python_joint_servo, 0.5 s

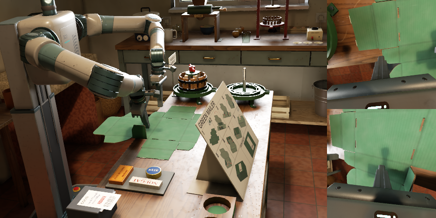R joints 82 38 -113 125 -118 50 104, 459 -65 27, 6 37 -93, -14 -92 -38, 0. L joints 84 39 -107 119 76 -71 -106, 495 153 42, -1 -6 -100, -15 -99 6, 0. Torso joints 736. Base. Camera 784 -1560 747, -15 91 -39, 99 13 -7
right.servo_j([1.427, 0.656, -1.973, 2.179, -2.064, 0.869, 1.818])
right.gripper.move(0.000)
left.servo_j([1.458, 0.673, -1.869, 2.069, 1.321, -1.241, -1.853])
left.gripper.move(0.000)
torso.move(0.736)
base.move(0.000, 0.000, 0.000)

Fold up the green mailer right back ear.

right.servo_j([1.425, 0.656, -1.973, 2.178, -2.065, 0.868, 1.818])
left.servo_j([1.448, 0.656, -1.906, 2.047, 1.282, -1.257, -1.841])
